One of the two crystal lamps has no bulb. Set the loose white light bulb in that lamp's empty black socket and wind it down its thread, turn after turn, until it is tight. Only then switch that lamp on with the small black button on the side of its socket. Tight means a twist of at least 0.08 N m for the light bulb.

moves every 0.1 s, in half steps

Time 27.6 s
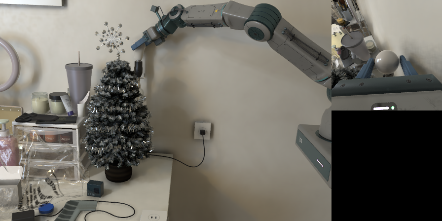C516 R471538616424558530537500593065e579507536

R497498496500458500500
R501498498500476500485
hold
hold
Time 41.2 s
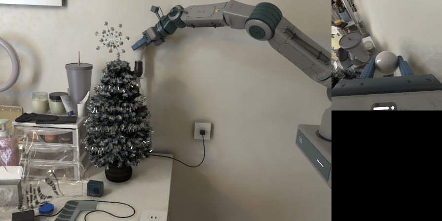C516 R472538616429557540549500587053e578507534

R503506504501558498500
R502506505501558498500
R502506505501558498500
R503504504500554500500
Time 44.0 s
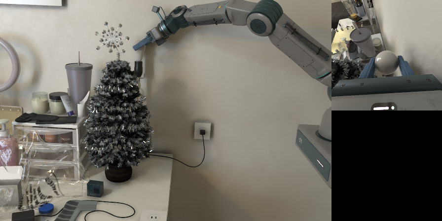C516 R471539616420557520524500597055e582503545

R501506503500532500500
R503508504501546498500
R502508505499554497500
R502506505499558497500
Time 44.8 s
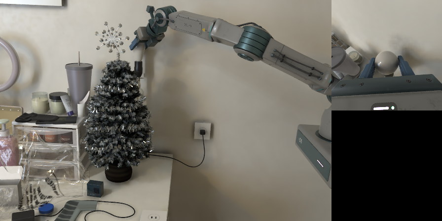C516 R472539617453558567582500558055e570522527

R505504503502548501500
R504504502503534499500
R502504501501516498510
hold
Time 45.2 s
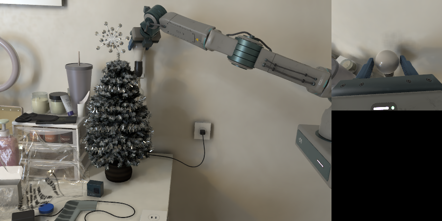C516 R473539617467557575591500541065e567530534

R501502503500502500500
R502500501
R500500500500496500500
R498496499500476500500
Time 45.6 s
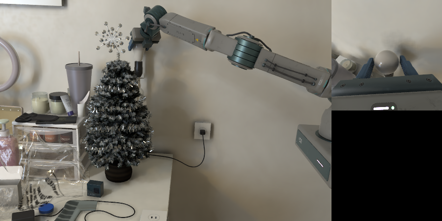C516 R472539617465557574591500542065e567531533

R496494498500456500500
R499496497500440500500
R497500496500434500500
R497502496500432500500
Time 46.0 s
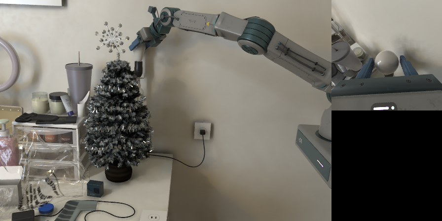C516 R472539617438557554566500575065e573517527

R496500495500432500500
R498498495500434500500
R498498495500440500500
R498496495500458500500
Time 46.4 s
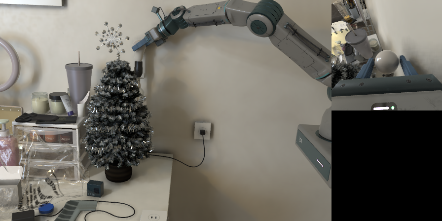C516 R471539616421557523528500596065e582503541

R499498497500478500485
R501500498500492500500
hold
hold
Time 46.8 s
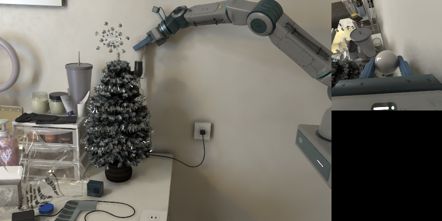C516 R471539616420557519523500597054e583503545

R500500500500502500500
R500502500500516500500
R501506503501532498500
R501506503501546498500
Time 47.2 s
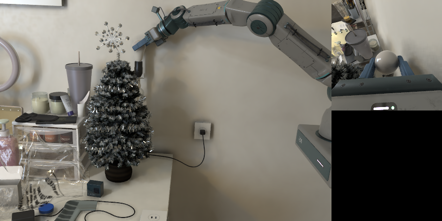C516 R471539616422557527533500594054e582503541

R502506505501554498500
R502506505501556498500
R503504504501558498500
R503504504501558498500
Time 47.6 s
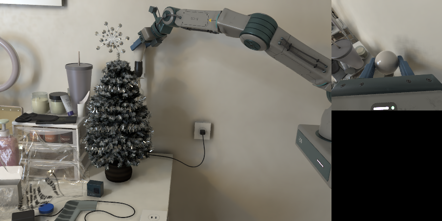C516 R472539617441558556569501572054e574514528

R503504504501558498500
R503502504501554498500
R504502502501548498500
R504504502503532499500
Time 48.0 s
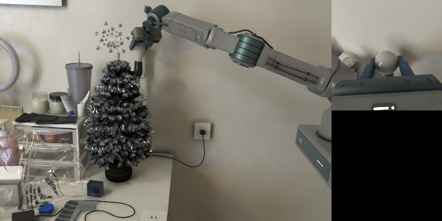C516 R472539617464557574590500544054e567528531

R504504502501516498511
hold
hold
R502500501500500500500
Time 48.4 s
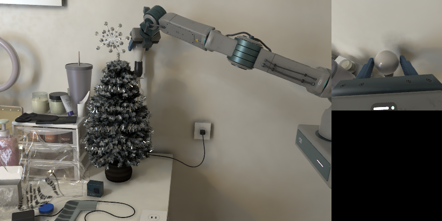C516 R473540617467558575592500540065e567531534

hold
hold
hold
R498496499500476500500
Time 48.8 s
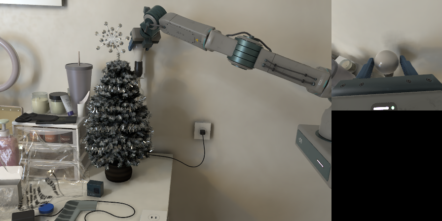C516 R473540617467557575591500541065e567531534

R495494497500452500500
R498494495500438500500
R497500496500434500500
R496504498500432500500
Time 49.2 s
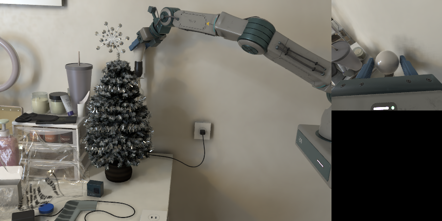C516 R472539617438558553566500576065e573517527

R497502494500432500500
R499498493500434500500
R498496495500440500500
R499496497500458500500
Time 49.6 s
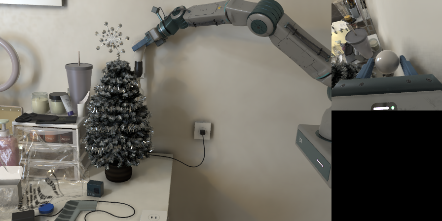C516 R471539616421557523528500596065e582503541

R498498499500478500485
hold
hold
hold
R501500498500502500500
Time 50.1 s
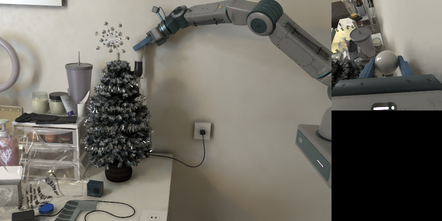C516 R471539616420557519523500597055e583503545

R500502500500516500500
R502506501500532500500
R501506503501546498500
R503506504499554497500
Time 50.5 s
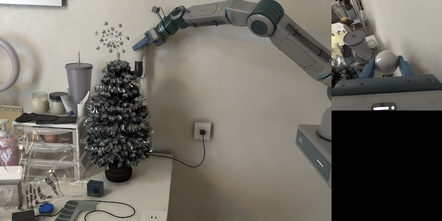C516 R472539616425557533541500591055e581504538

R502506505499556497500
R503506504500558500500
R503504504500558500500
R501504503501558498500
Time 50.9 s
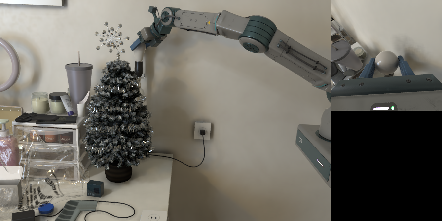C516 R472539617441557556569501572055e572518526

R501504503501554498500
R504504502502548501500
R504504502502532501500
R502504501501516498510
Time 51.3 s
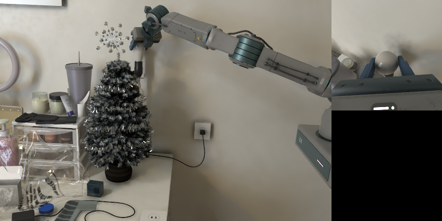C516 R473539617464557574590501544055e567530532

hold
R502502501500502500500
hold
R500498500500498500500
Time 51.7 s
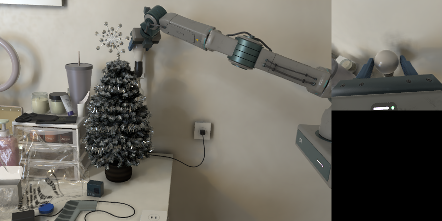C516 R473540617467557575592500540065e567530533

R496496500500478500500
R496496500500454500500
R500496496500440500500
R500498496500434500500
